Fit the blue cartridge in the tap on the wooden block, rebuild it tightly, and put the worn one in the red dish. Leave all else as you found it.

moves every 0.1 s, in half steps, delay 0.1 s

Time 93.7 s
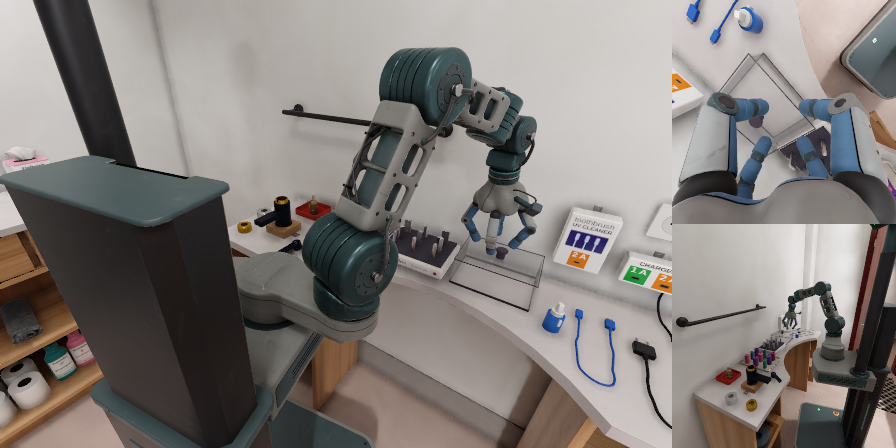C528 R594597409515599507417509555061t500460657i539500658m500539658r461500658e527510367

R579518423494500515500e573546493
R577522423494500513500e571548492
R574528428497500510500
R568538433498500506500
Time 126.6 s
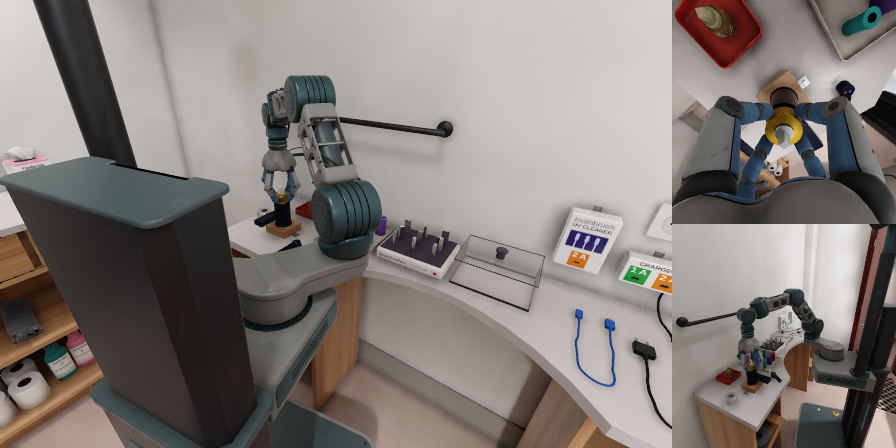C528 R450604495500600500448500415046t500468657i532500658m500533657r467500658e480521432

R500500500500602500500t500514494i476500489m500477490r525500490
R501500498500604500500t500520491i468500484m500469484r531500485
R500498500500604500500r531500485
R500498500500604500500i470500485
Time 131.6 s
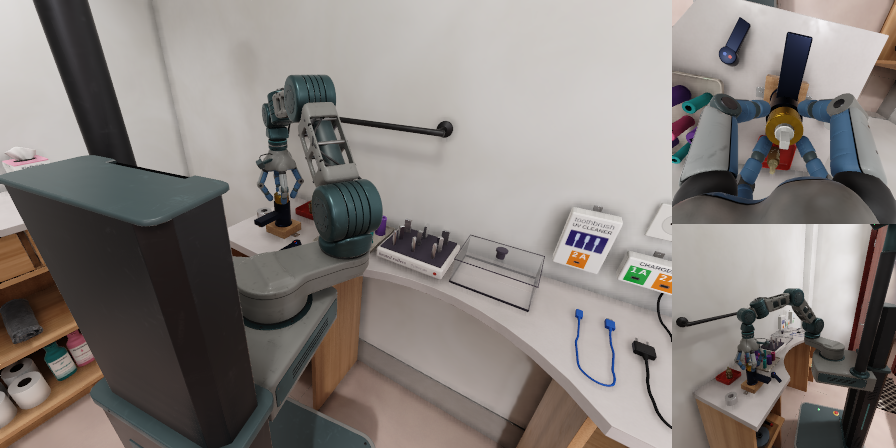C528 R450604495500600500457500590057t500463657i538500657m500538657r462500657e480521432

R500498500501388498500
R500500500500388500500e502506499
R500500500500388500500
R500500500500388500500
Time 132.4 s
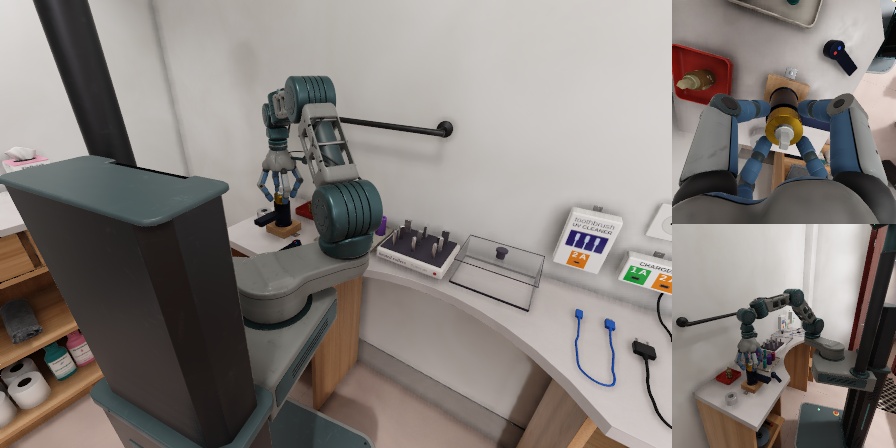C528 R450604495500600500414500448057t500463657i538500657m500538657r462500657e481521432

R500500500502396499500e499504498
R502500499500434500500
hold
R500500500500496500500
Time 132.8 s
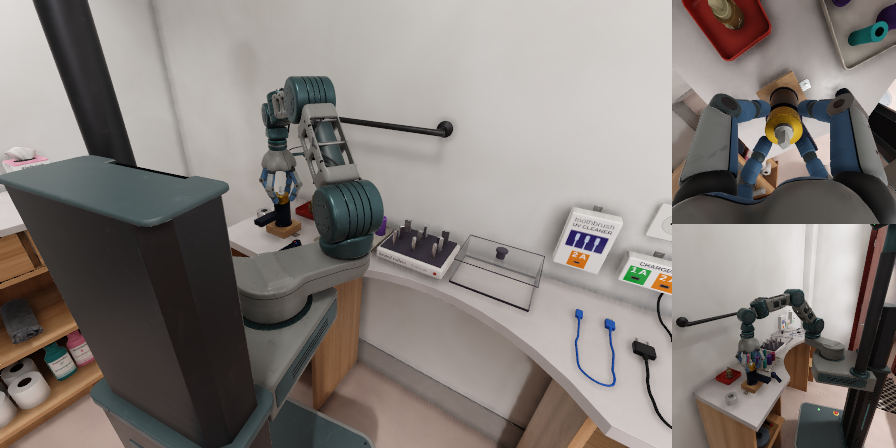C528 R450604495500600500464500407057t500463657i538500657m500538657r462500657e480521432

hold
hold
R500500500500504500500t500505500i495500500m500496500r505500500
R500500500500506500500
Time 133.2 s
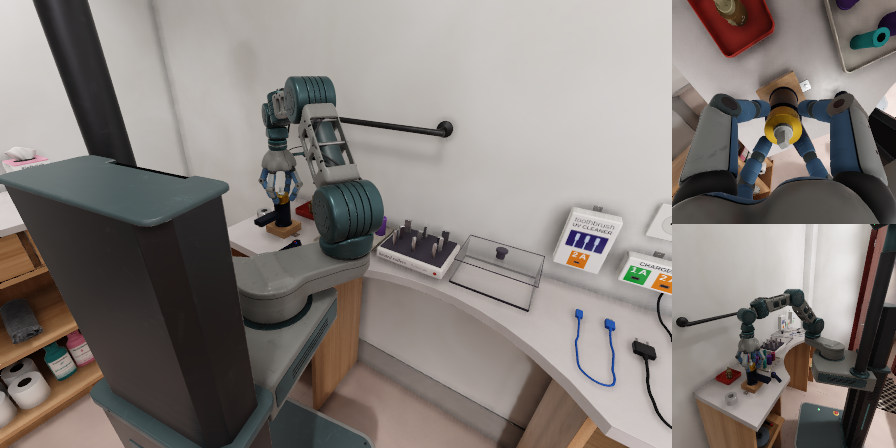C528 R450604495500600500469500405057t500463657i538500657m500538657r462500657e480521431

R500500500500506500500t500505500m500496500
R500500500500512500500t500505500i495500500m500496500r505500500
R500500500500530500500t500499500i495500500m500496500r505500500
R500500500500552500500t500499500i499500500m500496500
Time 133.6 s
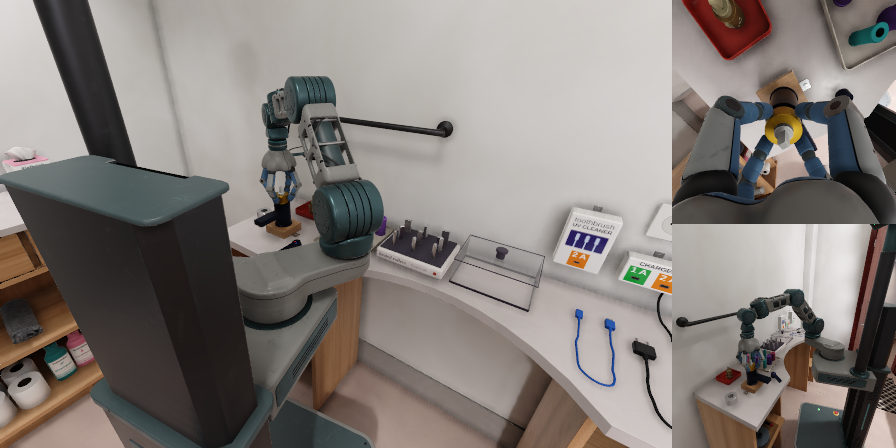C528 R450604495500600500465500406048t500467658i533500657m500534657r467500657e480521432

R500500500500576500500t500502500i499500500m500499500r501500500
R500500500500594500500t500515494i480500491m500481492r520500491
R502500501500602500500t500527487i462500479m500464480r537500479e499502502
R500500500500604500500t500534480i452500466m500453467r548500466
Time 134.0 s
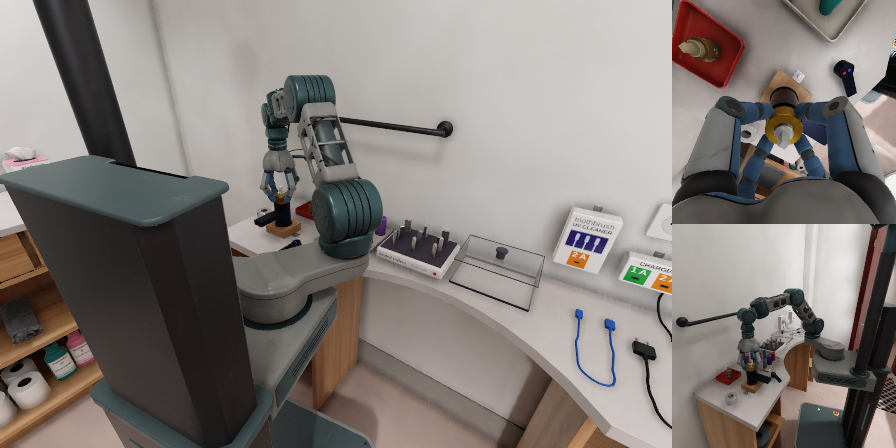C528 R450604495500600500428500430046t500467658i532500658m500532658r468500658e480521432

R500498500500604500500i453500467m500454468r547500467
R500498500500602500500t500532482i454500468
R500498500500602500500e502506499
R500498500500602500500
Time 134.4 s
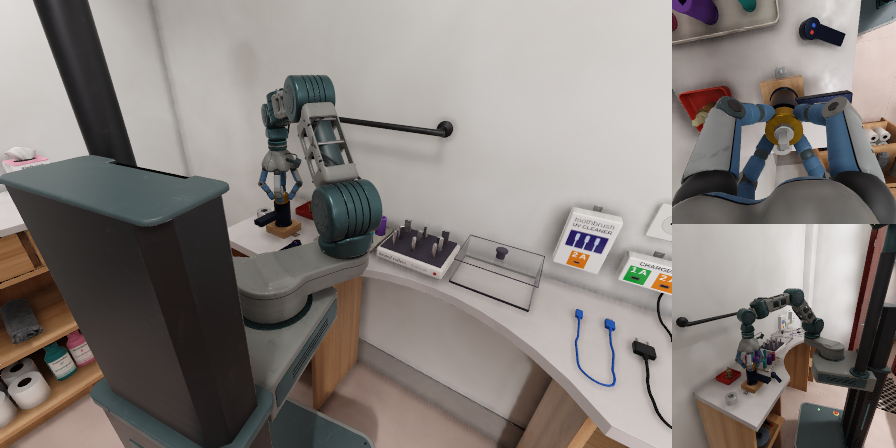C528 R450604495500600500400500509041t500470656i530500657m500530656r470500657e480521432

R500498500500602500500
R500498500500604500500
R500498500500604500500
R500498500500602500500
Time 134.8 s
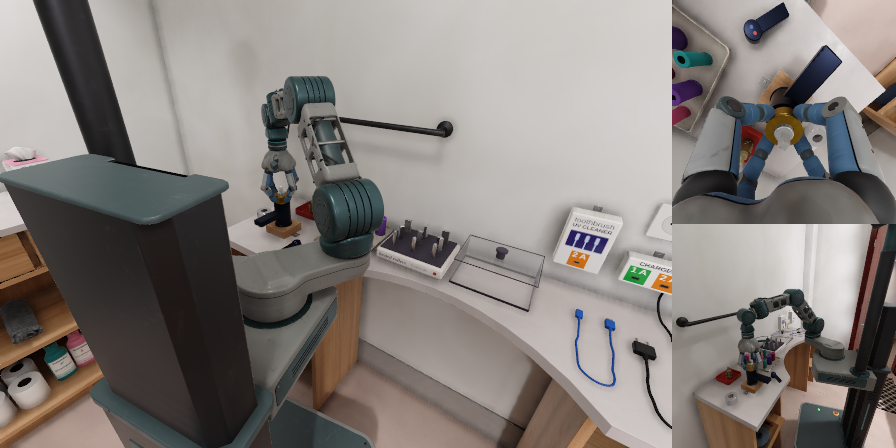C528 R450604495500600500434500575041t500470656i530500657m500530656r470500657e480521432

R500498500500602500500
R500498500502604501500e501504498
R500498500502604501500
R502498501499602502500
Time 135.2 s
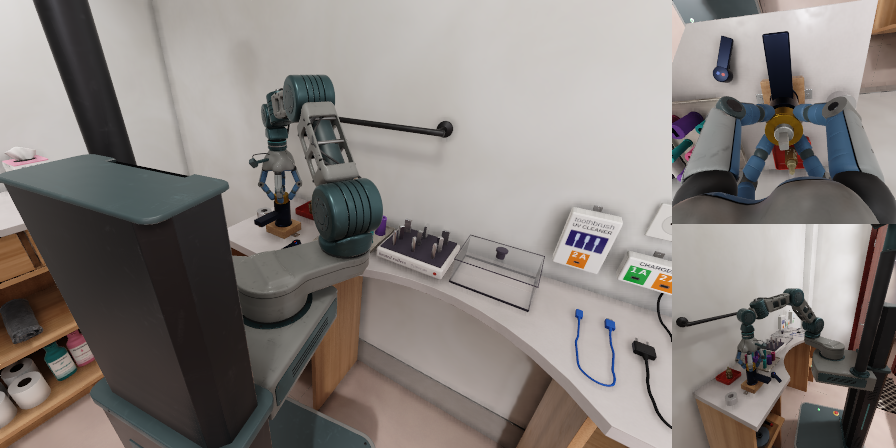C528 R450605495500600500494500600041t500470656i530500657m500530656r470500657e480521432

R502498501499602502500
R500498500500604500500
R500498500500604500500e500502500
R500498500500602500500
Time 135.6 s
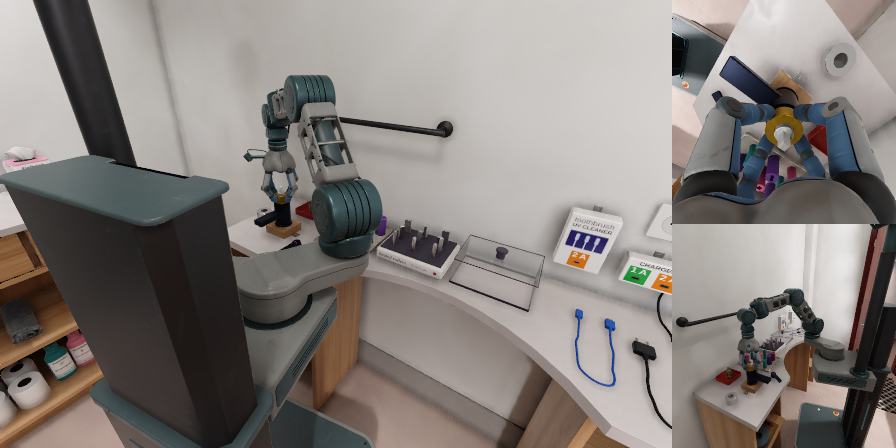C528 R450605495500600500572500570041t500470656i530500657m500530657r470500657e480521432

R501498498500604500500
R500498500500598500500
R501498498502562501500
R502498499502526501500i454501468r546501468
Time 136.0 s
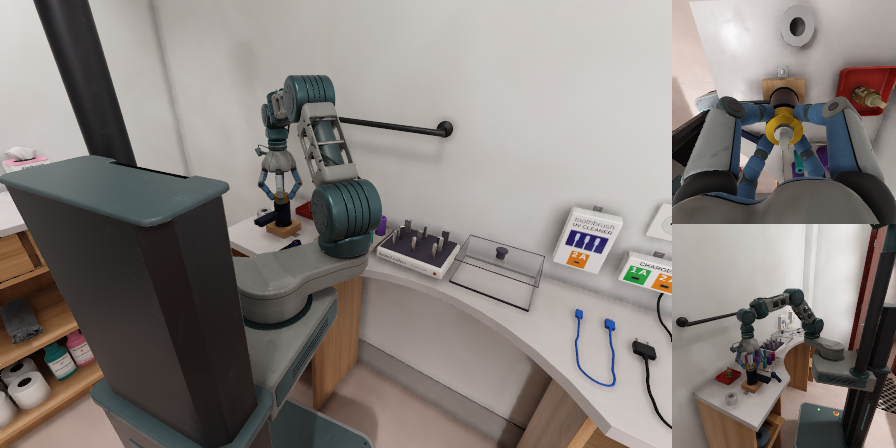C528 R450605495500600500600500504041t500470656i530500657m500530657r470500657e480521432

R502498501500508500500i454501468r546501468
Ri454501468r546501468
Ri454501468r546501468
Ri454501468r546501468
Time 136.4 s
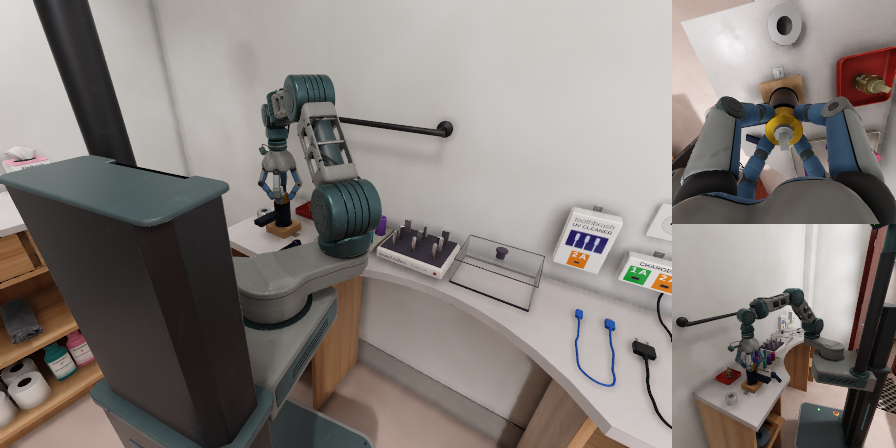C528 R450605495500600500600500496041t500470656i530500657m500530657r470500657e480520432

Ri454502468r546502468
Ri454502468r546502468
Ri454502468r546502468
Ri454502468r546502468
Ri454502468r546502468
Ri454502468r546502468
Ri454502468m499454468r546502468
Rt500517492i474501487m500474487r526501487
Rt500501500i501500500m500501500r501500500
Rt500498500i502500500m500502500r498500500
Rt500496500i504500500m500504500r496500500
R502498501t500490500i510500500m500510500r489500500
Rt500486500i515500500m500514500r485500500
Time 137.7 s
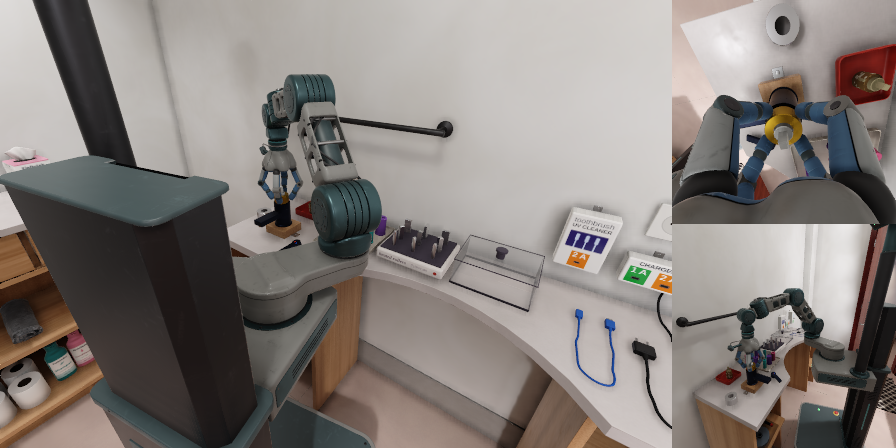C528 R450604495500600500600500494047t500467657i533500657m500533657r467500657e480520432

Ri511500500m500511500r488500500
Rt500495500r494500500
Rm500502500r499500500
hold
R501492498
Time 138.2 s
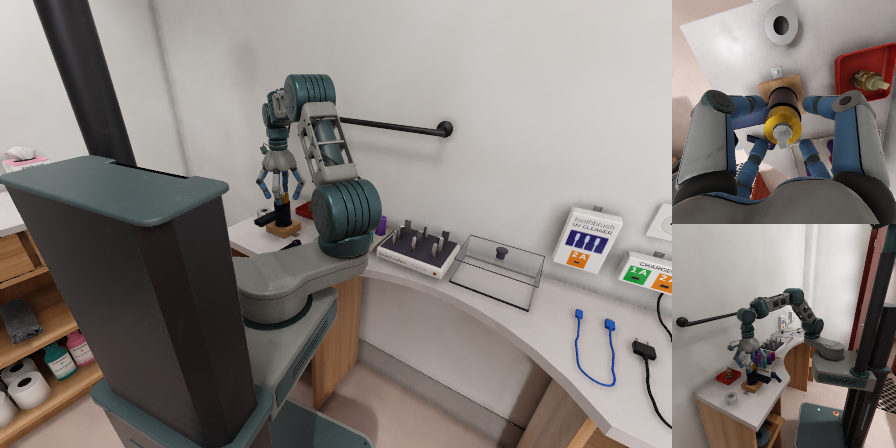C528 R450604495500600500600500493073t500454657i546500657m500545657r454500657e480520432

R501474498
R498454501500498500500
R496440505502496501500
R485442516507488504500e502494494
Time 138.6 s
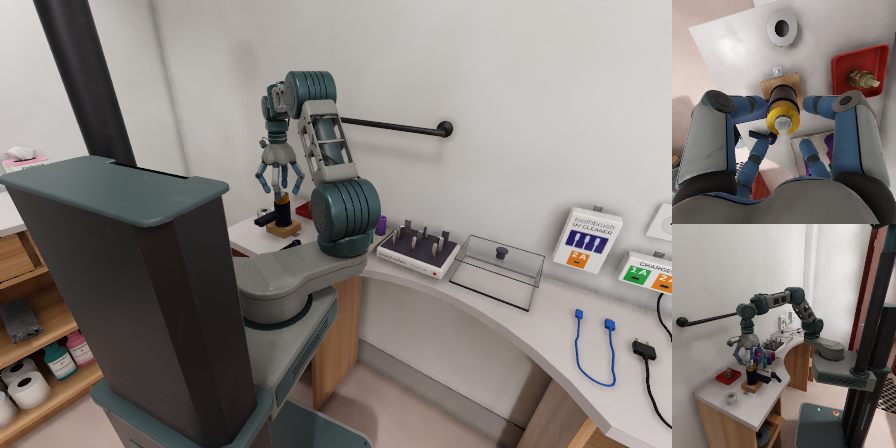C528 R450597495500600500600500494072t500454657i546500657m500545657r454500657e481519431

R469454533517482507500e498500493
R456480549526474510500
R445512559534466512500
R444540563531462509500
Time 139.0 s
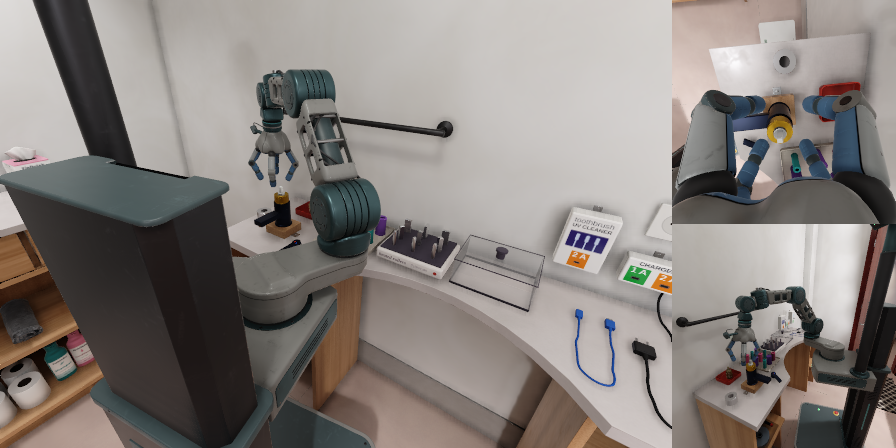C528 R442590503493599514599506510072t500454657i546500657m500545657r454500657e480518430

R449558558520460502500
R455574553503460490500
R462584545486460483500
R471588535475464480500
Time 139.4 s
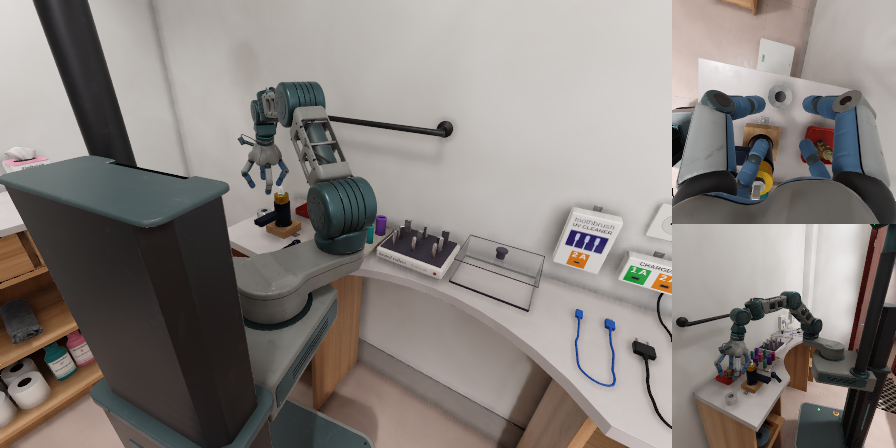C528 R432603515489598519592502539072t500454657i546500657m500545657r454500657e474524438

R480588525473468479500
R487576515479476485500e452562563
R494558507490486493500e476544530
R500534500497494497500
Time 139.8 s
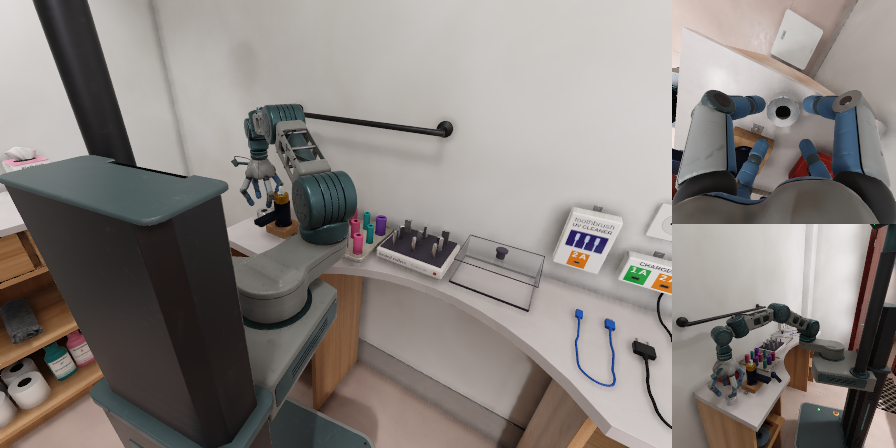C528 R428619519499600502582500557072t500454657i546500657m500545657r454500657e462538455

hold
R498502499
hold
hold
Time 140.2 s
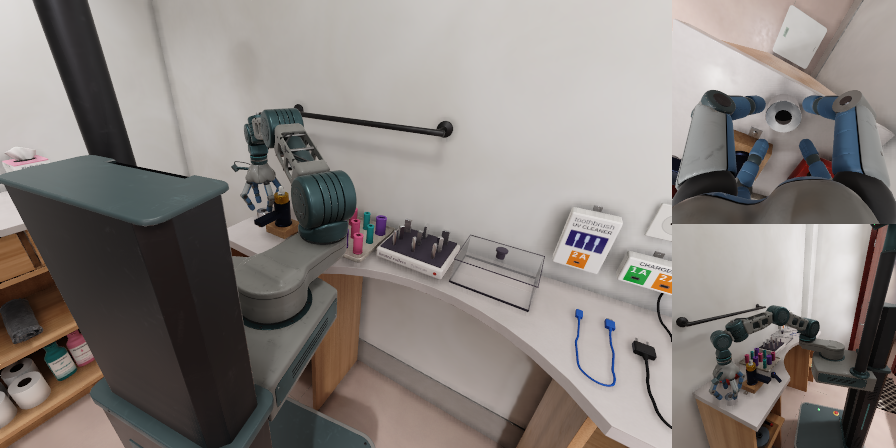C528 R428623519500600500581500559072t500454657i546500657m500545657r454500657e460541457

R500514500t500501500i497500500m500497500r503500500
R498530499t500506499i490500498m500490498r511500498
R498538499t500502500i496500499m500496500r505500499
R498536499t500500501i501500501m500502501r499500501
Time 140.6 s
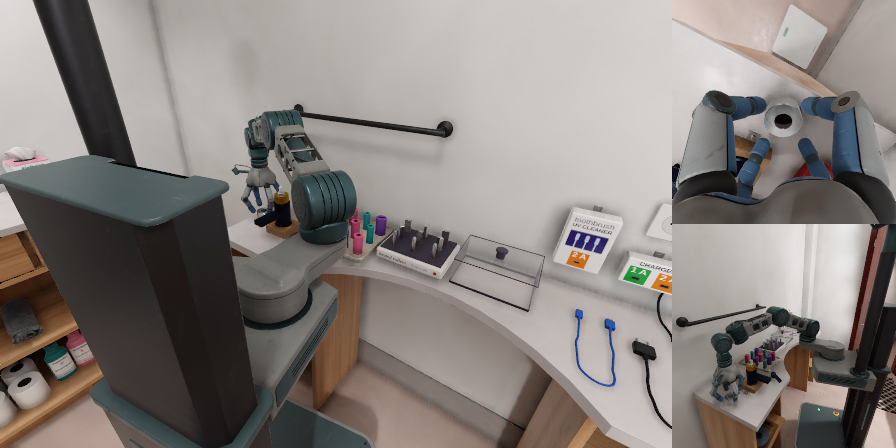C528 R428627519500600500581500559065t500457657i541500657m500541656r459500657e460543457

R498530499i505500501r495500501
R500522500m500504501
R500512500
hold
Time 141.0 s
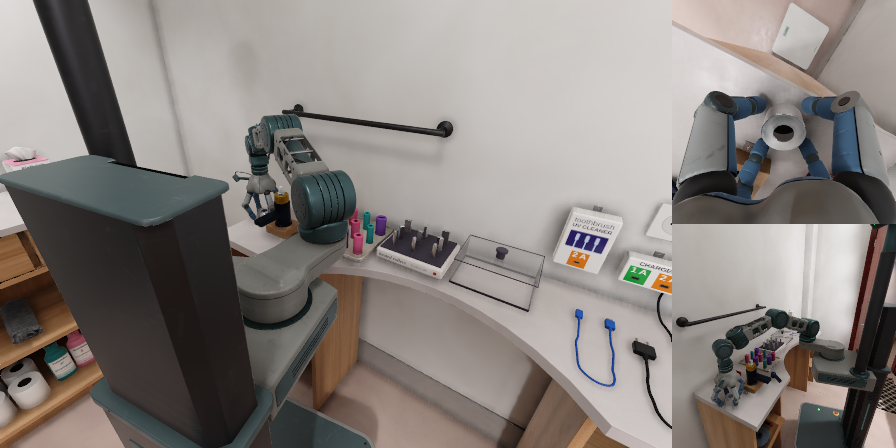C528 R428633519500600500581500559070t500456658i544500657m500544658r456500657e459545458

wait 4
R500500500
hold
hold
Rt500506500i495500500m500495500r505500500
hold
Rt500506500m500495500r505500500
Rt500506500i496500500m500495500r505500500
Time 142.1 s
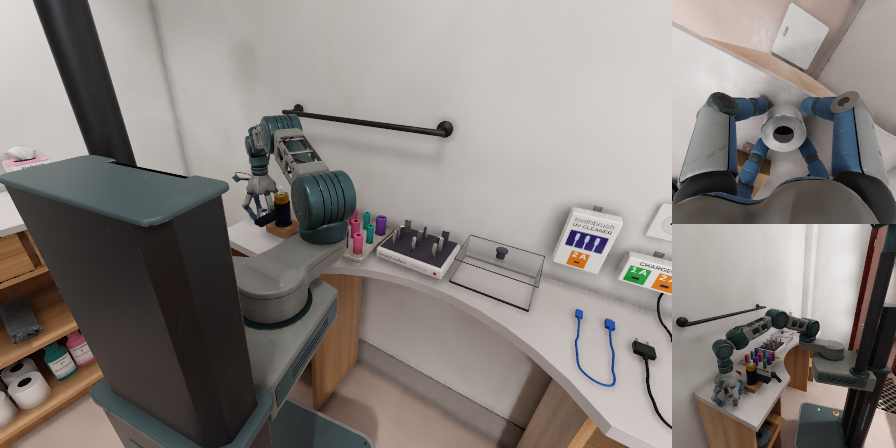C528 R428633519500600500581500559063t500460658i542500657m500541657r459500657e459545458

Rt500506500i496500500m500495500r505500500
Rt500506500i496500500m500495500r505500500
Rt500501500i496500500m500499500r505500500
Ri496500500r500500499
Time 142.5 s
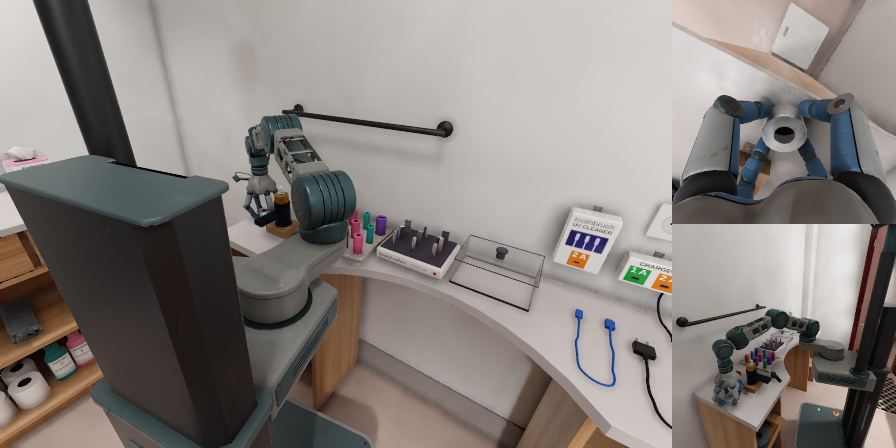C528 R427633519500600500581500559053t500466658i537500657m500537658r464500658e459545458

Ri496500500r500500499
Rt500509497i491500497m500488496r511500496
Rt500522491i472500488m500469487r532500487
Rt500533483i457500474m500454473r547500473
R501488498500498500500t500534481i454500470m500451469r549500469
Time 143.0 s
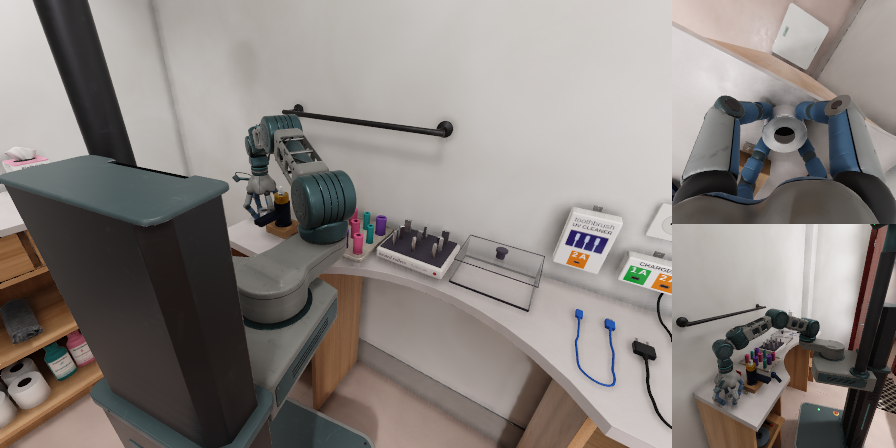C528 R428633519500600500581500559050t500467657i534500657m500536657r465500657e459545458

R501468498i454500470
R501438498507494504500
R503412497518488510500e535450454
R510396488528482512500
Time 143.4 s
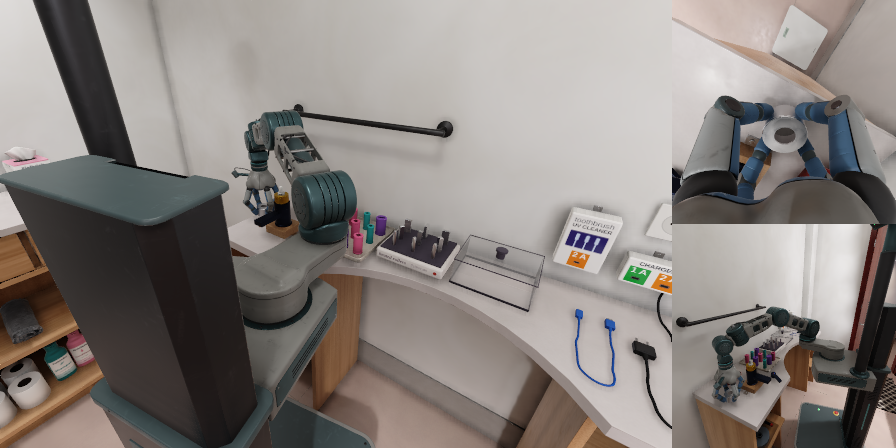C528 R427627519499600502580499561048t500468657i533500657m500535657r466500657e461541456

R513390483535478515500
R517390478534476512500
R525394472525474506500
R534402462507474496500
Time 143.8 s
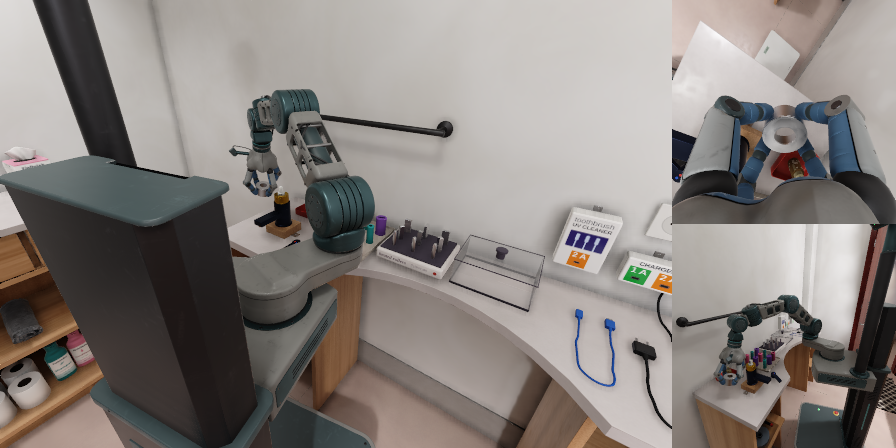C528 R430604517488596524570491571048t500468657i533500657m500535657r466500657e472527439

R541412454488474486500
R553434443473474479500
R562464433465476477500
R561500435466480480500e510504501
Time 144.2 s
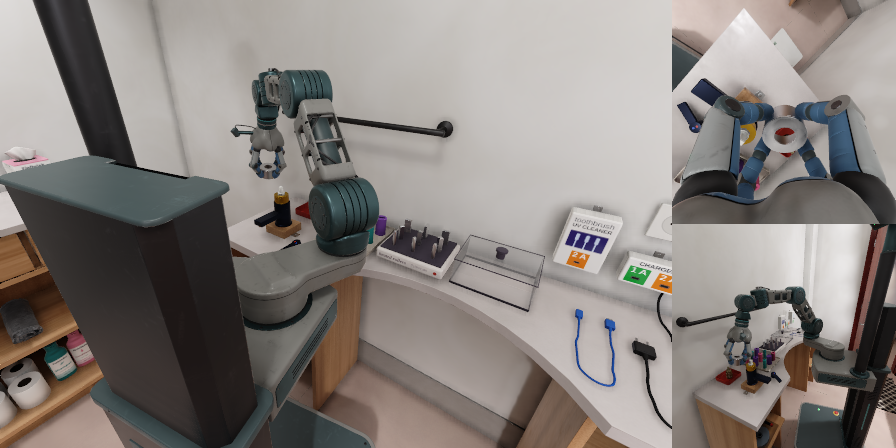C528 R439585507490598519554489584048t500468657i533500657m500535657r466500657e479518431

R546536449475484486500e508510502
R531556467485490494500
R512556487
R503538497
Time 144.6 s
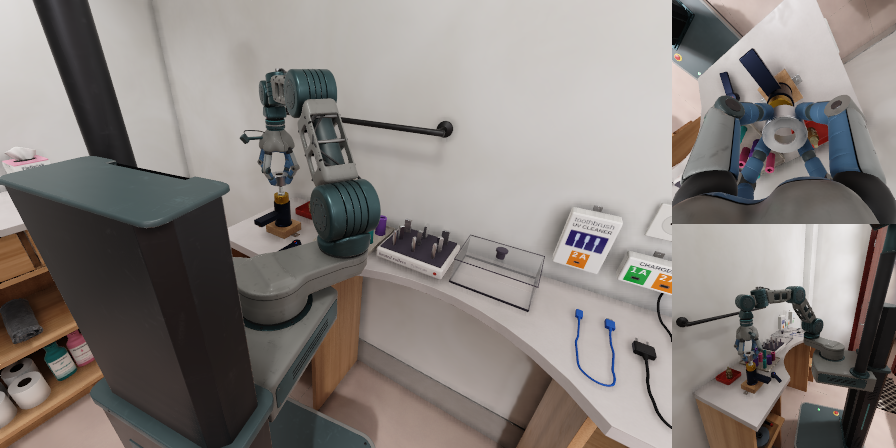C528 R449591495499600501542499591048t500468657i533500657m500535657r466500657e481518430

hold
hold
Rm499451468
hold
R501506498501500498500
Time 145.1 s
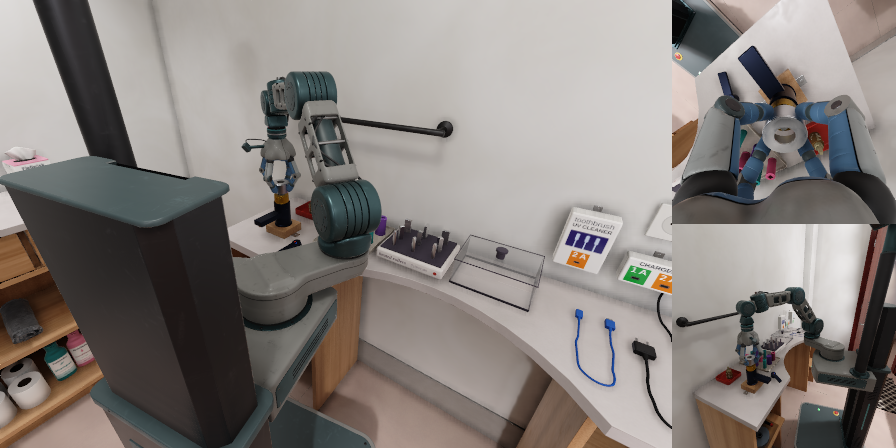C528 R449595495499600500542500591048t500468657i533500657m500535657r466500657e481519430

R499514496503500497500
R499518496
R501516498
R502514501
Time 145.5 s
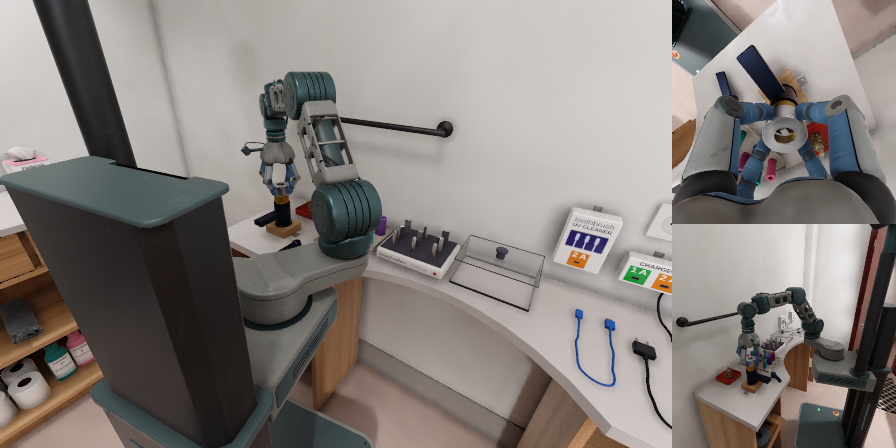C528 R449598494501600502542498591048t500468657i533500657m500535657r466500657e480519430

hold
hold
hold
R500510500t500532483m499451468
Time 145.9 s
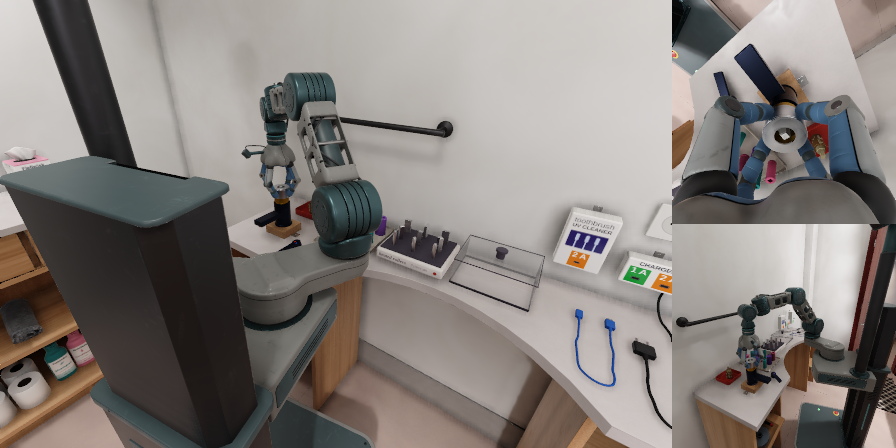C528 R450600494501600502542498591048t500468657i533500657m500535657r466500657e480519430

R500520500498500501500m499451468
R500526500m499451468
R502524501m499451468
R500522500499500502500m499451468
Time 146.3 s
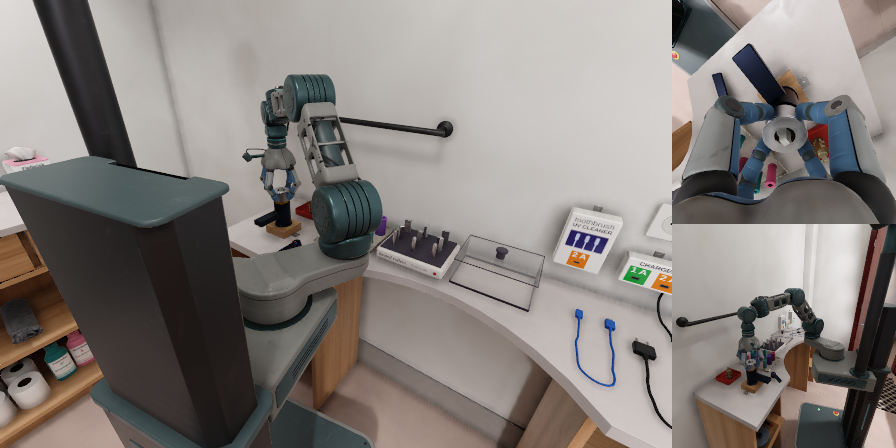C528 R450602494500600501542499591048t500468657i533500657m500535657r466500657e480521431

R500520500m499451468
R500526500i454501470m499451468
R500532500i454501470m498451468r548501469
Rt500533482m500452469
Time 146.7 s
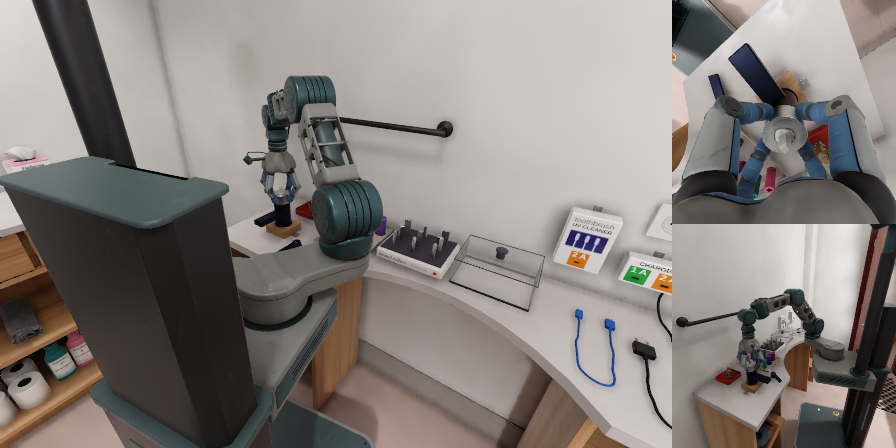C528 R449605494499600501543499591048t500468657i533500656m500535657r466500657e480521432

hold
hold
R502522501
R502512501
R502504501
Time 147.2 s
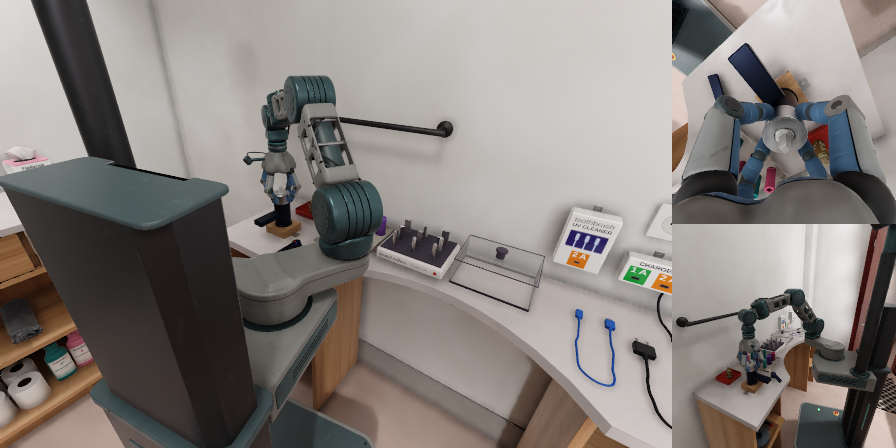C528 R449605494500600501543499591048t500468656i533500656m500535657r466500657e480521432

R501498498498500499500
R501496498
hold
hold
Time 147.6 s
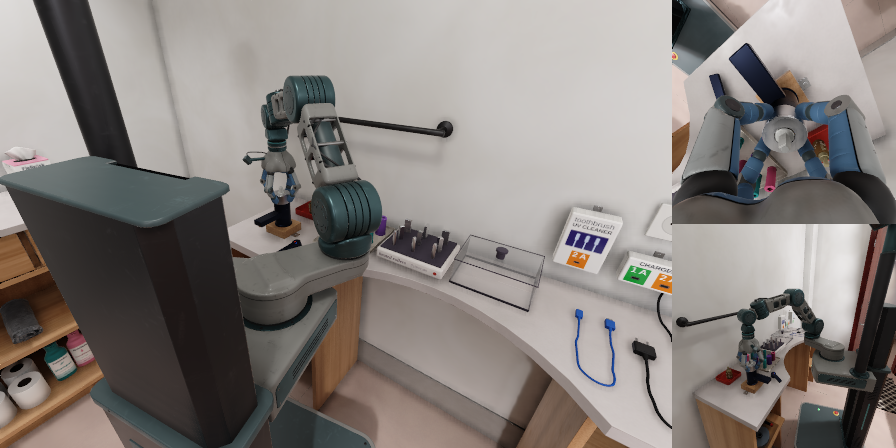C528 R449605494500600500542500591048t500468657i533500656m500535657r466500657e480521431

Rt500518492i474500488m500473488r527500488
Rt500499500i499500500m500499500r499500500
Rt500498500i502500500m500502500r498500500
Rt500496500i504500500m500504500r496500500
Rt500490500i509500500m500509500r491500500
Rt500489500i510500500m500509500r491500500
